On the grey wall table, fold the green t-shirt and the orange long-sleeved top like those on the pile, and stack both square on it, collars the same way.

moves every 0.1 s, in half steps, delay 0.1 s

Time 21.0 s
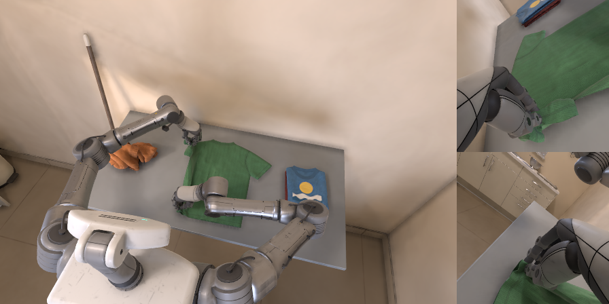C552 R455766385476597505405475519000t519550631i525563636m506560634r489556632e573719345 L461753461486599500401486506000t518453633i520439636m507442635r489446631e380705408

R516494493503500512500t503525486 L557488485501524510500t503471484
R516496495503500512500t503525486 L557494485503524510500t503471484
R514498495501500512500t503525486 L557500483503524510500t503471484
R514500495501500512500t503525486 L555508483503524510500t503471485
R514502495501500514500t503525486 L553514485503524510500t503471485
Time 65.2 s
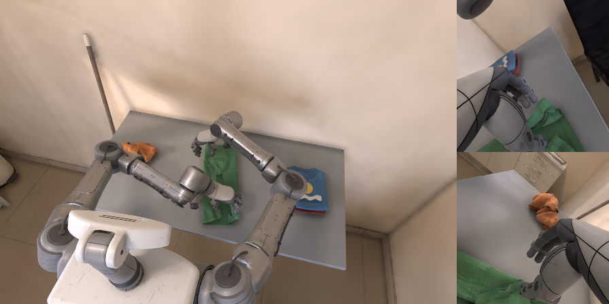C552 R477748440500600500401500514043t514522634i525580635m507581635r488581632e552704368 L501756377504600500400504500057t513486634i525413635m507413635r489412631e390712407

L520502495500500504500t499504500i500496500m500496500r500496500
L518504497t500501500i500499500m500499500r500499500
L514512497500500502500t499504500i500496500m500496500r500496500
L510522499t500501500i500499500m500499500r500499500
L508526496t499504500i500496500m500496500r500496500
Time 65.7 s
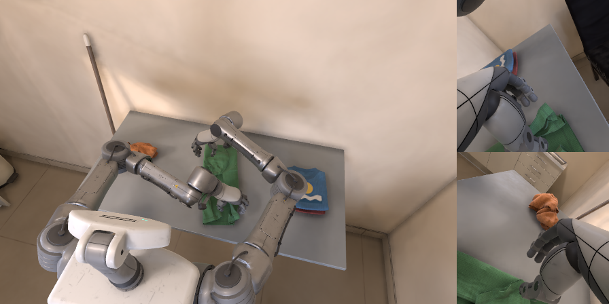C552 R477748440500600500401500514043t514522634i525580635m507581635r488581632e552704368 L506758376500600500400500500063t512489634i525409636m507409635r489409631e397711407

L508528498t500502500i500499500m500499500r500499500
L508530498t499505500i500495500m500496500r500495500
L506528498t499507500i500493500m500493500r500493500
L490516497t498509500i500490500m500490500r500490500
L474506498t498510500i500490500m500489500r500489500
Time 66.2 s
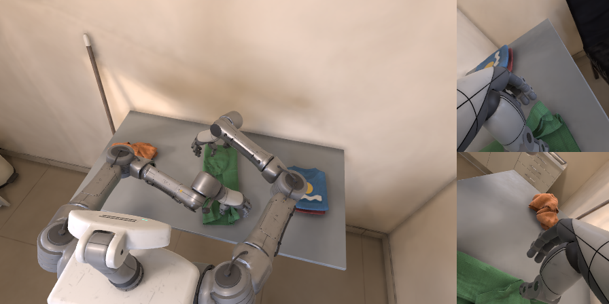C552 R477748440500600500401500514043t514522634i525580635m507581635r488581632e552704368 L508766376500600500400500501075t511495634i525403636m507404635r489403631e399717405

L464500498i500493500
L462500498
L464500498
L464502500
L464502500e468494502
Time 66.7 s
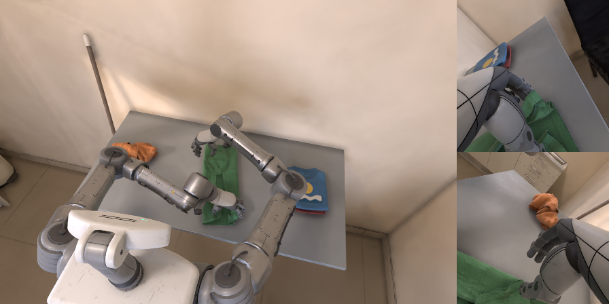C552 R477748440500600500401500514043t514522634i525580635m507581635r488581632e552704368 L500767376501600500400501500096t510505634i525393636m507393635r489392631e391718405

L464500498e468492502
L466500498
L468500498
L468500498
L466500498
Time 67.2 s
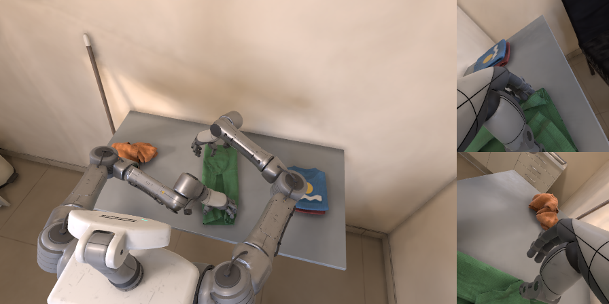C552 R477748440500600500401500514043t514522634i525580635m507581635r488581632e552704368 L491768376501600500400501500096t510505634i525393636m507393635r489392631e382718405

L466502498
L466500498
L468500498
L470500498
L476490501
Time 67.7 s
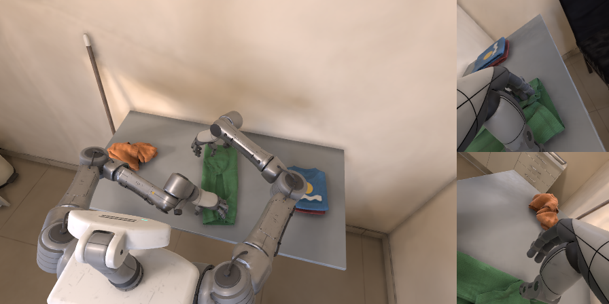C552 R477748440500600500401500514043t514522634i525580635m507581635r488581632e552704368 L483768376501600500400501500096t510505634i525393636m507393635r489392631e373718404

L486476501
L490470501
L492470502
L492470502
L492468502
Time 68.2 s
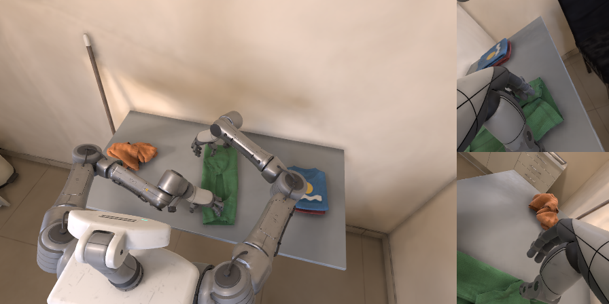C552 R477748440500600500401500514043t514522634i525580635m507581635r488581632e552704368 L478763377501600500400501500096t510505634i525393636m507393635r489392631e369713404

L490470501
L490472501
L494482500
hold
hold
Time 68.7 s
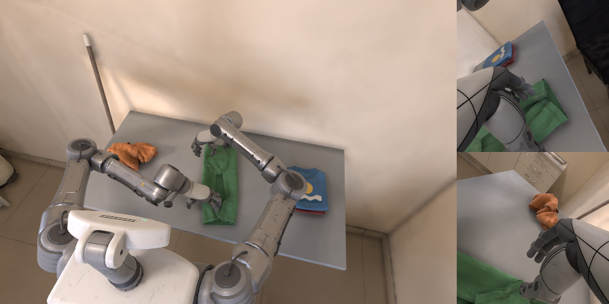C552 R477748440500600500401500514043t514522634i525580635m507581635r488581632e552704368 L476756378501600500400501500096t510505634i525393636m507393635r489392631e367707405

hold
R522496493500498500500t500499500 L508496500500488500500t500498500i500503500m500502500r500503500
R545492491r501501500 L514494505500476500500t500496500i499502500r500506500
R557490487500496500500 L518496507500472500500t500484502i499508501m500505500r500505500
R557492487t500499500i500501500m500501500 L518496505502472500500t500500499i500501500m500502500r500501500
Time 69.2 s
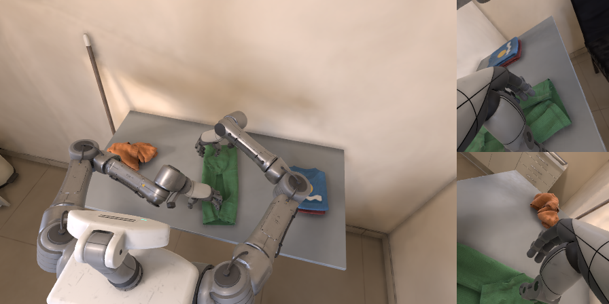C552 R484747439500600500401500512044t514521634i525580635m507581635r489581632e556704365 L479755379501600500401500487088t510499635i525396636m507395635r489397631e370710405

R555492489500496500500e525490483 L518496505502470500500t500500499i500503499m500505500r500502500
R555492489500496500500t500499500r500501500 L518494505500470500500t500503498i500501499m500505500r500505500
R555490489 L516496507500472500500t500498500i500503500r500505500
R555492489500498500500t500499500i500501500m500501500 L516496507502472500500t501495500i500506500m500505500r500505500e532506502
R555492489500496500500 L516494505502472500500t501495500m500505500r500505500
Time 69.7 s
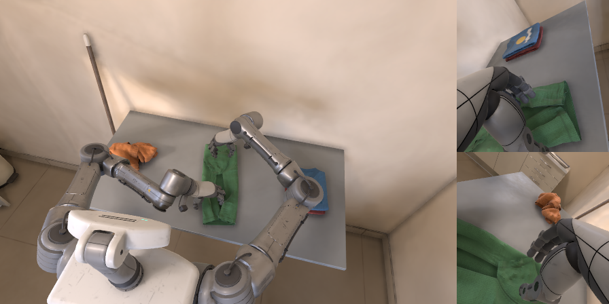C552 R499746437499600501400499510045t514520634i525582635m507582635r489582632e564702360 L483755381500600500408500461079t511497634i525401636m507402635r489402631e378714406

R553490489t500499500r500501500 L518494505500472500500m500505500r500505500
R553490489498496498500 L516496505500472500500t501496500i500505500m500505500r500505500
R553492489t500499500i500501500m500501500 L516496507502472500500t501495500i500505500m500505500r500505500
R555492489500496500500 L516494507502472500500t501495500i500505500m500505500r500504500
R553492489500496500500t500499500r500501500 L516494505500472500500t501495500i500505500m500505500r500505500
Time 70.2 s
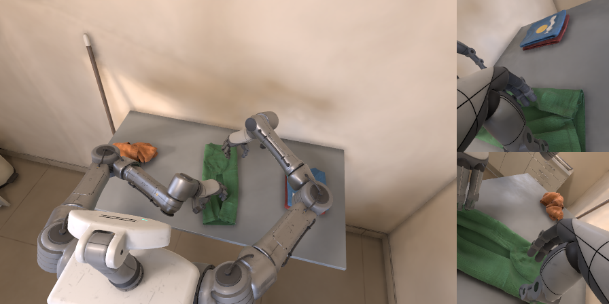C552 R512744435500600500400500507047t513519634i525583635m507583635r489583632e568701356 L487754383500600500419500441065t512490634i525409635m507409635r489409631e386716406

R553492489 L512500499500470500500t501495500i500504500
R549492491500496498500t500499500i500501500m500501500 L506504494502470500500t500493500i500504500r500504500
R547494489r500501500 L505506490502470500500t500499500i500501500m500501500r500501500
R549494489500496500500t500499500e508492494 L505506488502468500500t500498500i500503500m500504500r500504500
R549494491500496500500e506488494 L505508488502468500500t500499500i500501500m500501500e541510492
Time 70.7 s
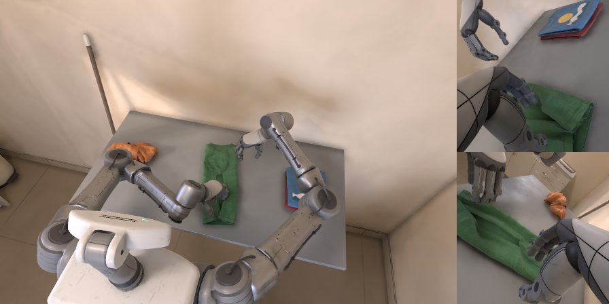C552 R526743433500600500400500503050t513518634i525584635m507584635r489584632e573700352 L490755383500600500439501421054t513484634i524414635m507414635r489414631e396720404

R549494491500496500500t500499500i500501500m500501500r500501500 L505506490504468500500t501489499i500506499m500503499r500505500e542494496
R549494491500496498500 L505506490504470498500t500499500i500501500m500501500r500501500e540480500
R547494491500496498500t500499500r500501500 L505506488502470500500t500498500i500504500m500505500r500504500e540474502
R547492491498496500500t500499500 L505506490500468500500t500499501i500504501e542472500
R549492489498496500500t500499500i500501500m500501500r500501500 L505506490502468500500m500505500r500505500e542474498
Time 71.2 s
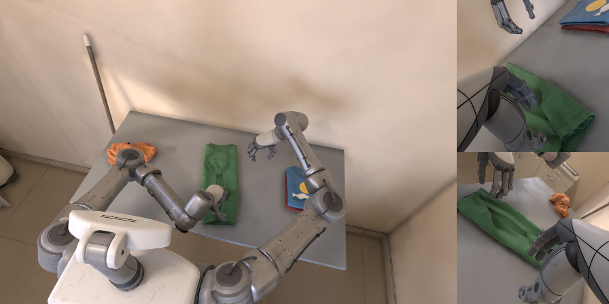C552 R540742431500600501400500499051t513517634i525585635m507585635r489585632e576698349 L492757381500600502464502407045t514480634i524418635m507418635r489419631e407718403

R549494489t500499500 L505506490502470500500t501496500i500505500m500505500e540476496
R545494491500496498500 L505506490502470498500t500496499m500502500e540476494
R531496492 L502516492500474500500t501486497i500508498m500504499e532484494
R516496495 L498526494500478500500t500499500i500501500m500501500e524488495
R508498496 L498530492500480500500t500495500i500503500m500502500e522488495
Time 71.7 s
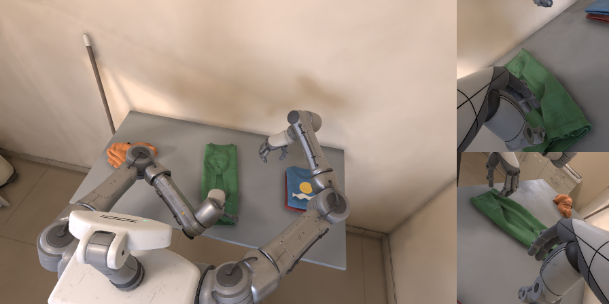C552 R551741429500600500400500496053t513516634i525585635m507586635r489586632e578696347 L494761379500600503492503400026t516469633i524428634m507425635r489423631e419712402

R506498496 L496528492500482500500t499506502i500497501m500499501e522486495
L496518494e512488499
R500498496 L498506496m500499500
L498498498500500500500
hold
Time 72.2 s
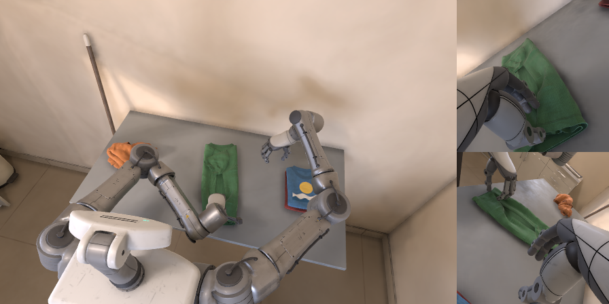C552 R553741428500600500400500497053t513516634i525585635m507586635r489586632e578696347 L494765378500600504500504400034t514474635i524425635m507424635r489423631e422710401

hold
hold
R496496498 L496498500
R494496498
hold
R496498498
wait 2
L498502500i500499500e500492502
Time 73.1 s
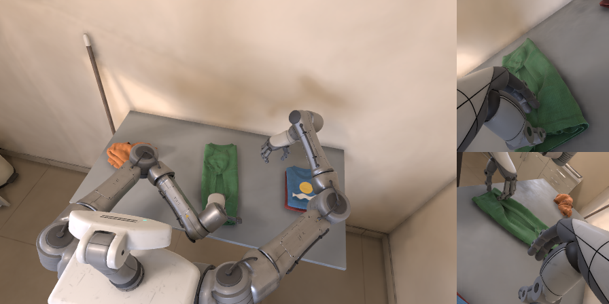C552 R552741428500600500400500497053t513516634i525585635m507586635r489586632e578696347 L494765378500600504500504400034t514474635i524425635m507424635r489423631e422710401

L498506502e500484504
L498508504t500501499i500498500m500499500r500499500e502480504
L498508502e502480504
L496512502t500501500e504482502
L496514500e502484502
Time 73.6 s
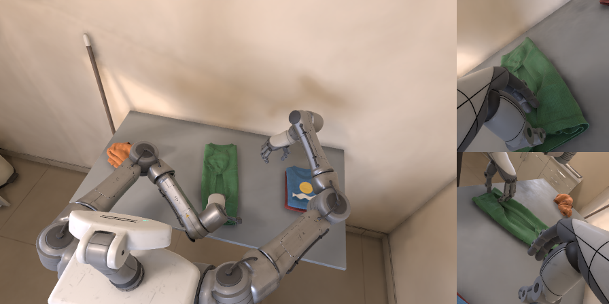C552 R552741428500600500400500497053t513516634i525585635m507586635r489586632e578696347 L494767379500600504500504400036t514475634i525423635m507423635r489423631e423706402

L498514500e506484500
L498512498e506484500
L498508498e504492500
hold
hold
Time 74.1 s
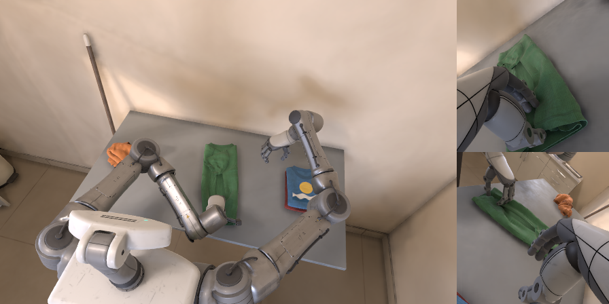C552 R552741428500600500400500497053t513516634i525585635m507586635r489586632e578696347 L493771379500600504500504400037t514476634i525423635m507423635r489422631e424703402

hold
hold
L498500498
L498502498
hold
L496500500
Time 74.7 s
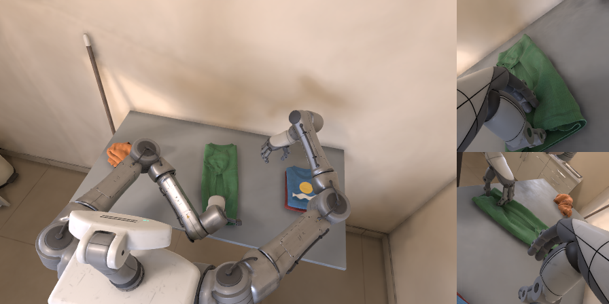C552 R552741428500600500400500497053t513516634i525585635m507586635r489586632e578696347 L494771379500600504500504400037t514476634i525423635m507423635r489422631e424703402

L496502500
hold
hold
L498500498
L498502498t500500499
L498504498
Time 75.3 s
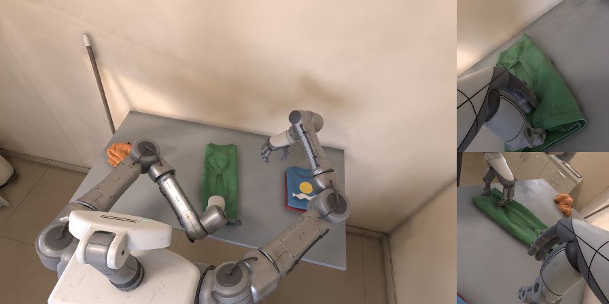C552 R552741428500600500400500497053t513516634i525585635m507586635r489586632e578696347 L494772379500600504500504400037t514476634i525423635m507423635r489422631e424703402

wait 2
Li500502500m500501500r500502500
L498502500t500497500r500503500
L498502502t501486497i500508498m500504499r500506500
L496504504t502473493i499515496m500507498
Lt503467488i498520494m500510497r500504500
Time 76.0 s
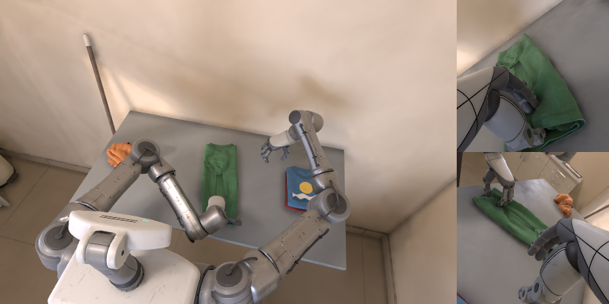C552 R552741428500600500400500497053t513516634i525585635m507586635r489586632e578696347 L494772379500600504500504400026t516469632i525427635m507426634r489427631e424704402

L498502502t502475490i498516495m500509498r500503500
L498502502t500485494i499512497m500508499r500504500
L498502502t500487495r500504500
L498502502t500486495i499512497m499506499r500505500
L498504502t500487496m499506499r500505500
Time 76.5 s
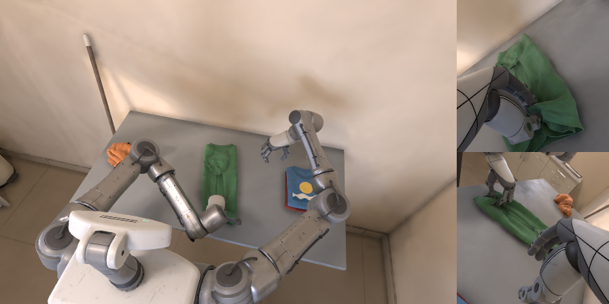C552 R552741428500600500400500497053t513516634i525585635m507586635r489586632e578696347 L493773380500600504500504400002t518453629i524436633m507434633r489432631e423704402

L498504504t500489496i499511497r500505500
L498506504t500490497
L498506504t500489496m500506499r500503500
L496506504t500488496i499511497
L496506506t501484493i499514495m500507498r500502500
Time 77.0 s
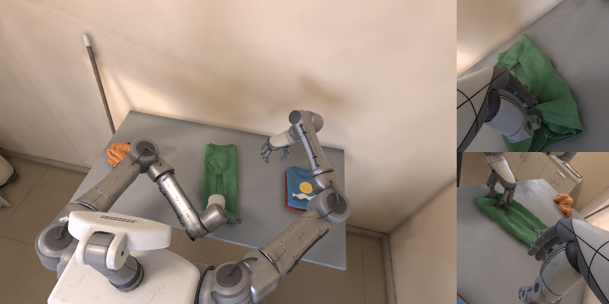C552 R552741428500600500400500497053t513516634i525585635m507586635r489586632e578696347 L494772381500600504500504400001t518453630i524437634m506437634r489438632e423703402

L498506506t501480491i499516494m500508497r500502500
L498504506t502478490i498517493m500508497r500502500
Lt502476489i498518493m500508497
L498506504t502476488m500509496r500502500
L496504506t502475488i497519492
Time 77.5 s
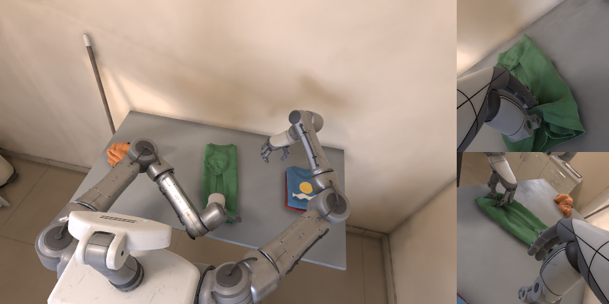C552 R552741428500600500400500497053t513516634i525585635m507586635r489586632e578696347 L494772382500600504500504400000t518453631i525438635m506438634r489441632e422703403

Lt502475487i496519492m500510496r500502500
L498504504t502475487
Lt502475487i496520491
L498504500t502475487i495519492r500501500
Lt503474487m499509496
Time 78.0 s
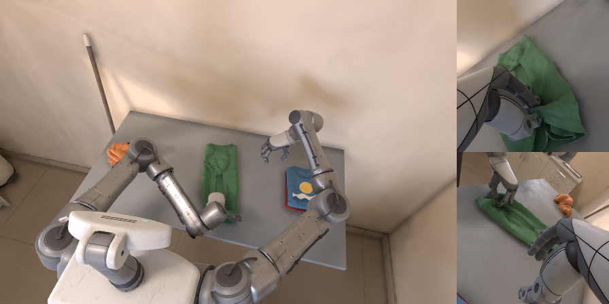C552 R552741428500600500400500497053t513516634i525585635m507586635r489586632e578696347 L493772383500600504500504400000t518453631i527439635m507440634r489443632e422703403

Lt503474487
Lt503474487i495520492
Lt503474486i495520491m499510496r500501500
L498506500t503473486
Lt503473486
Lt503473486i493519492r500501500
Lt503473486
Lt503474486m500509496
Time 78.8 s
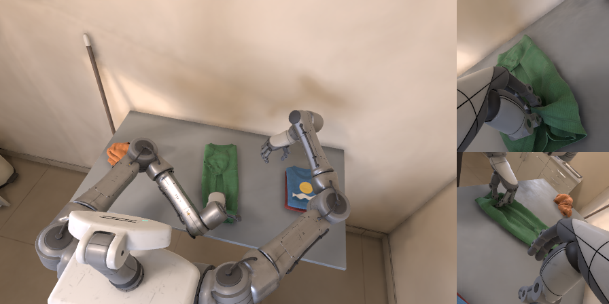C552 R552741428500600500400500497053t513516634i525585635m507586635r489586632e578696347 L494772383500600504500504400000t518452631i530441635m506441634r489444632e422703403

L496502498t503474486m500510496r500501499
L496482500498500500500t503474486e498470506
L496460504494500500500t503474487r500501500e495440510
L498446508494500500500t503474486r500501500e491440510
L497444512494500500500t503474486e485452509
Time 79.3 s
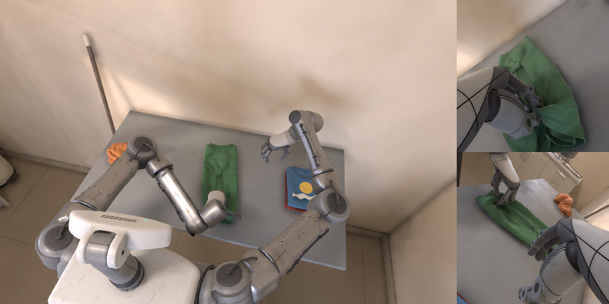C552 R553741428500600500400500497053t513516634i525585635m507586635r489586632e578696347 L493767384500600501500501400000t519451631i532442635m506442635r489446631e421694404

L497448516494500500500t503474486m500510495r500501500
L497450522494500500500t503474486
L498450528496500500500t503474486
L498452532496500500500t503474486i489518492
L498454534494500500500t503474486
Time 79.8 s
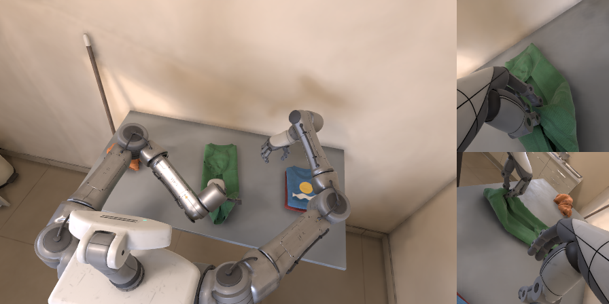C552 R552741428500600500400500497053t513516634i525585635m507586635r489586632e578696347 L493755389500600497500497400000t519450631i532442635m506442635r489447631e417687406

L496456538494500500500t503474486i491521491
L496458542496500500500t503474486i498527488
L497462546496500500500t503474486
L497464550496500500500t503474486r500501500e474476504
L497468550496500500500t503474486e478476503
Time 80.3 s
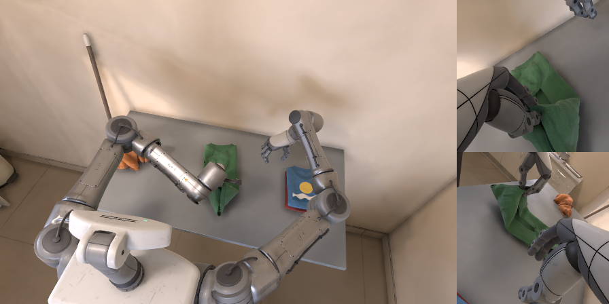C552 R552741428500600500400500497053t513516634i525585635m507586635r489586632e578696347 L493744401500600492500492400000t519450631i525436637m506443635r489447631e408679408

L497470552496500500500t503474486
L497474556496500500500t503474486
L497476558494500500500t503474486
L497480560t503474486
L495484560496500500500t503474486m500510495
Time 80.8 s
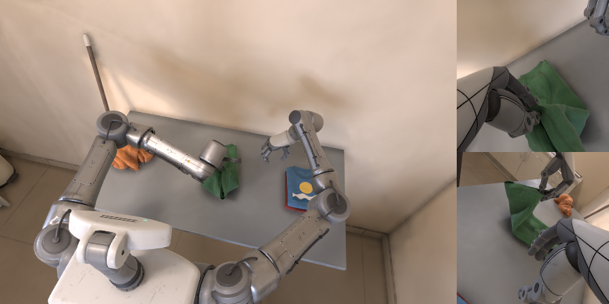C552 R552741428500600500400500497053t513516634i525585635m507586635r489586632e578696347 L493737415500599487500487401000t519449631i525436637m506443635r489448631e403675408

L495488560496500500500t503474486
L497492560496500498500t503474486
L497498560496500498500t503474486e502518502
L497502560496500500500t503474486e502522502
L497504556496500500500t503474486e508516500
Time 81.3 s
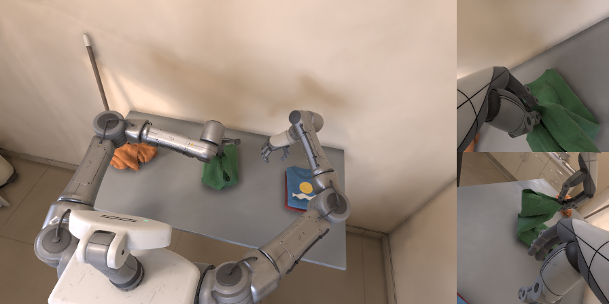C552 R552741428500600500400500497053t513516634i525585635m507586635r489586632e578696347 L492735430500598483499483402000t519449631i525436637m506443635r489448631e402676409

L496502534t503474486
Lt503474486
Lt503474486
Lt503474486
L498498498t503474486
